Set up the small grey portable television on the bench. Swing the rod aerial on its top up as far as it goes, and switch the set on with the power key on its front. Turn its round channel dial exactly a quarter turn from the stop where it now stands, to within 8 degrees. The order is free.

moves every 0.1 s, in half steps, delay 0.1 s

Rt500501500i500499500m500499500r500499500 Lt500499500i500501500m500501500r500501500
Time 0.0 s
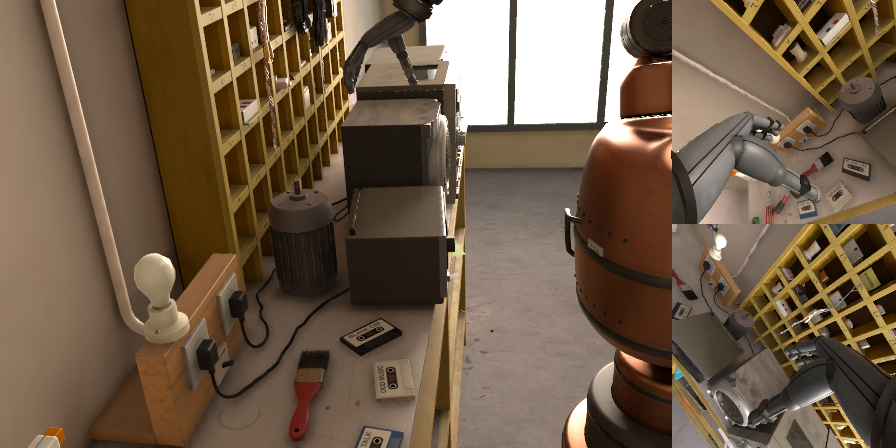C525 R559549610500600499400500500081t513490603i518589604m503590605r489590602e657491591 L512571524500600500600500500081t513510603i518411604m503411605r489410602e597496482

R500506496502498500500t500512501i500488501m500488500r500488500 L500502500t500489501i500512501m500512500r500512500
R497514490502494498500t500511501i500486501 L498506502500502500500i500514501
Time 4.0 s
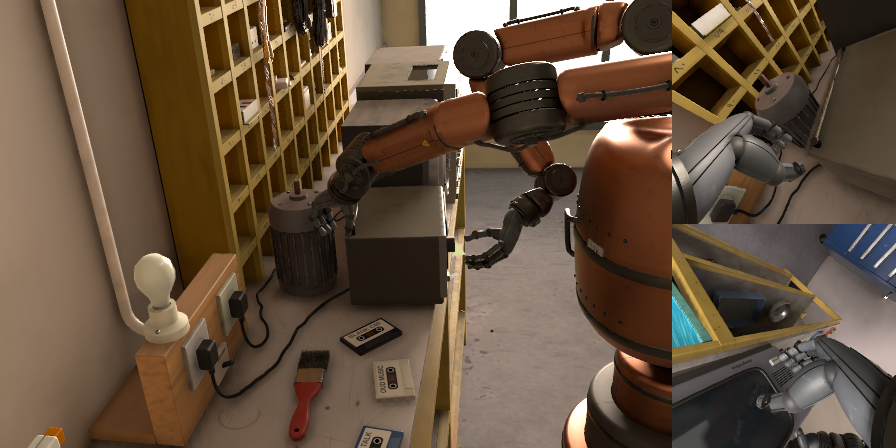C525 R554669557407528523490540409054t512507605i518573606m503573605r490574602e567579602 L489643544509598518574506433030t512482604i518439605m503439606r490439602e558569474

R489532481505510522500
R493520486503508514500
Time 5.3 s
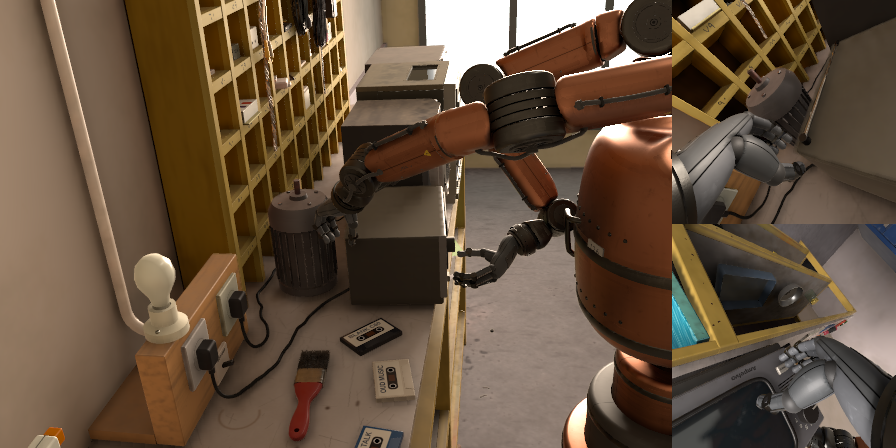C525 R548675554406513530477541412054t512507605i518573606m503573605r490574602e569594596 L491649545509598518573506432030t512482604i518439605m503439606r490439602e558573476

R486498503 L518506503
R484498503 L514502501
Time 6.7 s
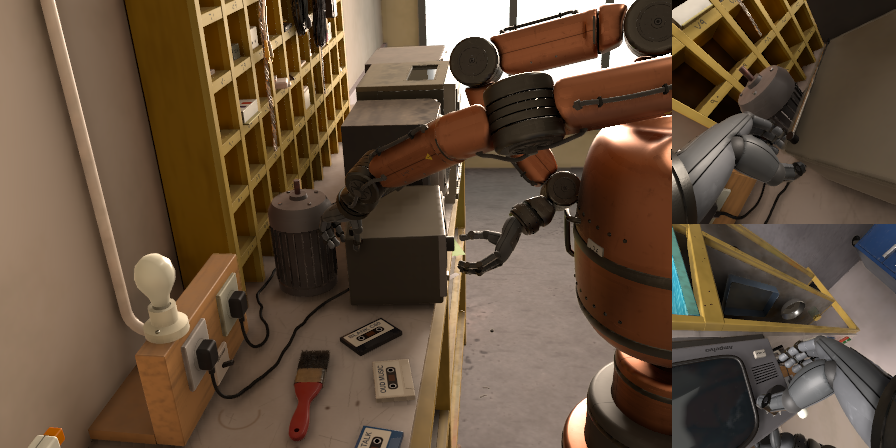C525 R550662548406518528488559420054t512507605i518573606m503573606r490574602e562578590 L493652546509598518573506432029t512482604i518443605m503439606r490439602e558573476

R498486494e493476482 Li499500500
Re498494494
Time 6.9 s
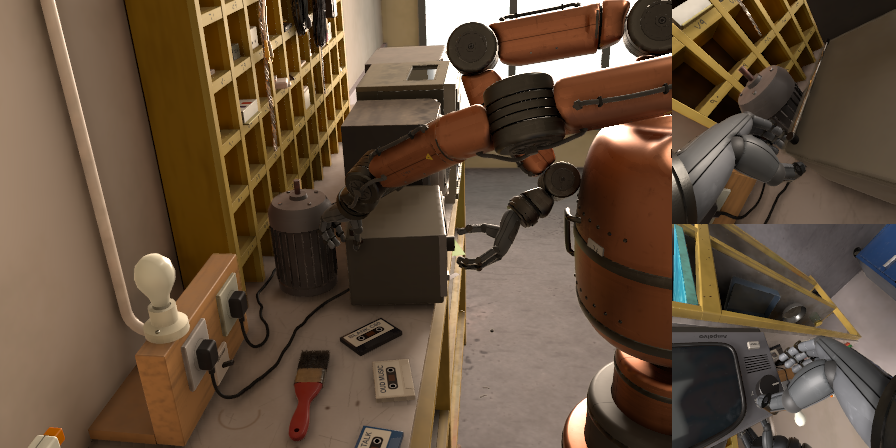C525 R549659546406520527491564423053t512507605i518573606m503573606r490574602e560572585 L493652546509598518573506432029t512482604i518443605m503439606r490439602e558573476

R500500502500500500500 Li500499500
Li500499500
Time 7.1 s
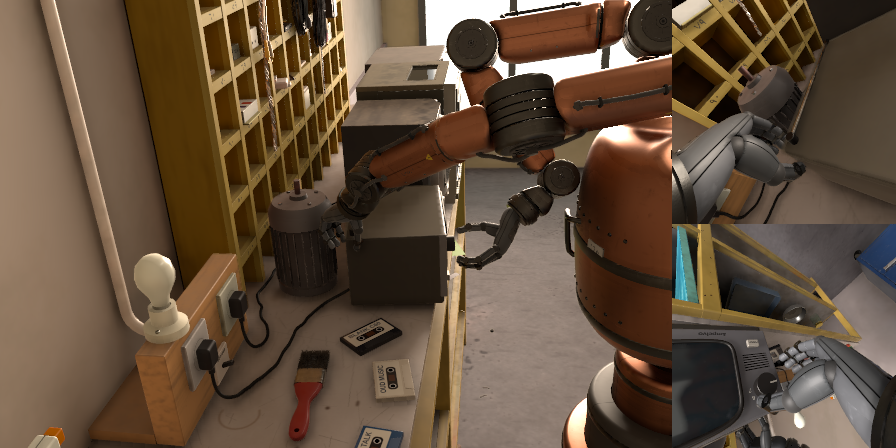C525 R549658546406520527492564424053t512507605i518573606m503573606r490574602e560571584 L493652546509598518573506432029t512482604i518443605m503439606r490439602e558573476

Li500498500
hold
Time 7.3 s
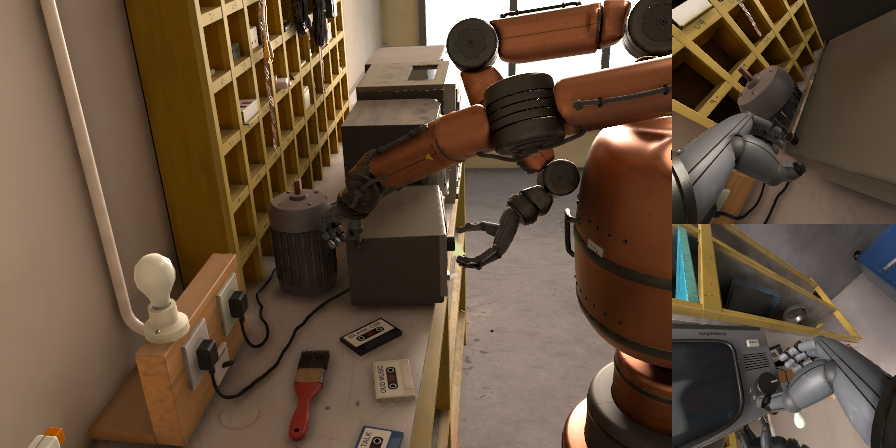C525 R549658546406520527492564424053t512507605i518573606m503573606r490574602e560571584 L493652546509598518573506432029t512482604i518442605m503439606r490439602e558573476

R498498502t500510500i500490500m500488500r500488500 Li500498500
R492498504500498500500e497486490
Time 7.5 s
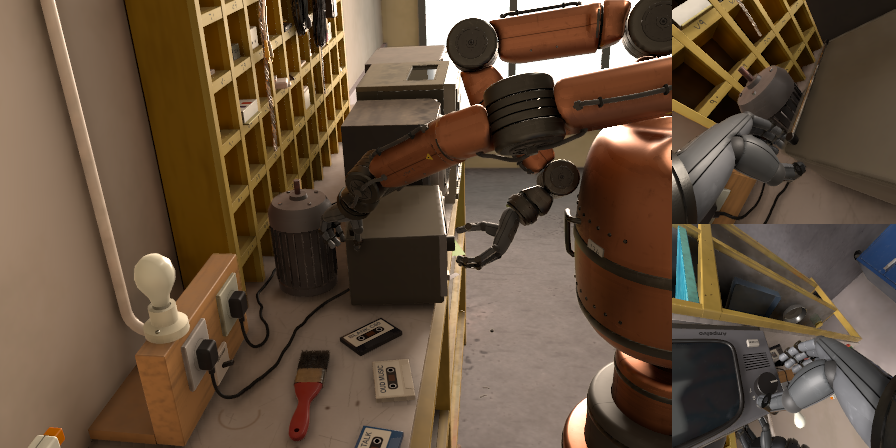C525 R549658546406520527492564424053t512507605i518573606m503572606r490573602e560571584 L493652546509598518573506432030t512482604i518441605m503439606r490439602e558573476

R484500507500496500500t500510500i500489500m500487500r500488500e495480486 Le502506496
R480500507500496500500t500510499i500491499e495476486
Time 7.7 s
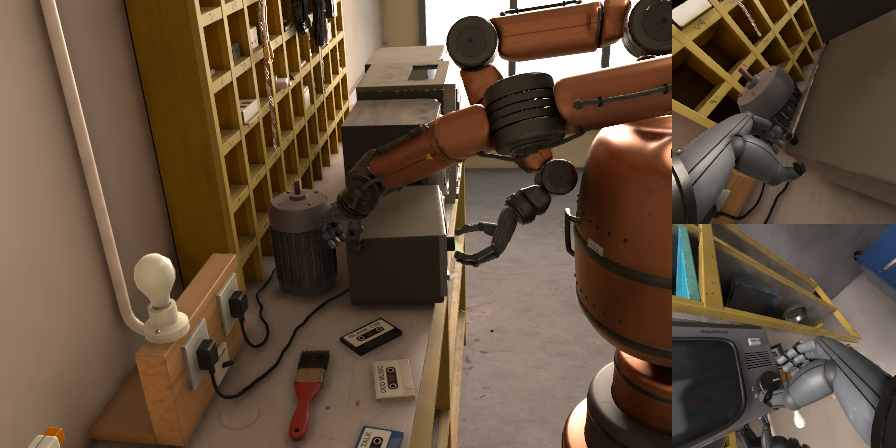C525 R547658547405520526493564424037t512514605i518565606m503563606r490564602e559570584 L493652546509598518573506432030t512482604i518440605m503439606r490439602e558573476

R482500509t500500499m500494500r500495500e498482494
R486498505500498500500i500496500m500498500r500494500
